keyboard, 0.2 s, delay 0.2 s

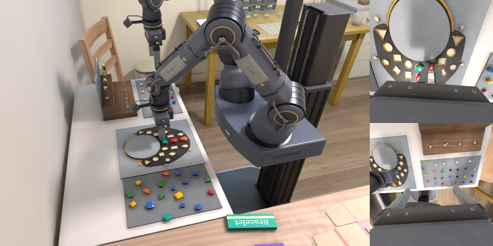R -116 463 1013, 0 100 0, -26 0 97, 110. L -85 674 808, 0 100 0, -24 0 97, 13. Camera 1497, 0 61 79, 100 0 0

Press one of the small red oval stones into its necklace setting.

L> r6 z10
